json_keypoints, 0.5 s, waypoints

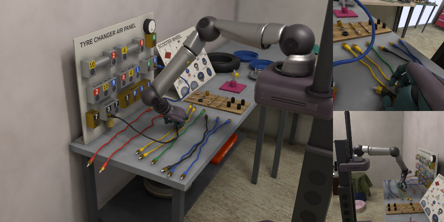R 523 3 817, 25 -35 -90, -81 -59 1, 11, tips 18 28 106, 18 65 107, 6 43 74, -10 40 66, -21 39 59. Base. Camera -173 1310 1616, 44 -78 -45, -87 -50 1
{"arm": {"points": [493.3, 44.8, 925.0, 535.5, 11.9, 816.5, 510.6, -6.3, 816.7], "thumb": [17.7, 28.4, 106.3], "index": [17.9, 65.2, 107.5], "middle": [6.4, 43.1, 74.3], "ring": [-9.8, 40.4, 65.9], "little": [-21.4, 38.8, 59.3]}, "base": [0.0, 0.0, 0.000]}

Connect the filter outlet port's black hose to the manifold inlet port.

{"arm": {"points": [504.6, 42.2, 912.9, 547.7, 9.3, 804.8, 522.8, -8.9, 804.8], "thumb": [17.4, 27.4, 107.0], "index": [17.9, 65.1, 107.5], "middle": [6.5, 43.2, 74.4], "ring": [-9.8, 40.6, 65.9], "little": [-21.1, 38.6, 58.7]}}
